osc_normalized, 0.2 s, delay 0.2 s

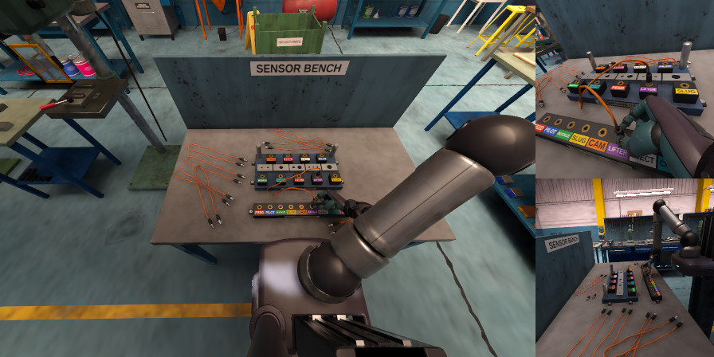R 330 -50 58, -3 72 -70, 100 1 -4, 1, tips 14 36 124, 17 58 126, 7 46 63, -11 43 56, -22 42 51. Base. Head 0 57. Camera 10 152 763, 54 0 -84, 0 -100 0

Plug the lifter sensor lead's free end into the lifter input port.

[0.000, 0.000, 0.000, 0.000, 0.000, 0.000, 1.00, 0.000, 0.000, 0.000, 0.000, 0.000, 0.000, 0.000, 0.000, 0.000, 0.000, 0.000, 0.000, 0.000, 0.000, 0.000, 0.000, 0.000, 0.000, 0.000, 0.000]
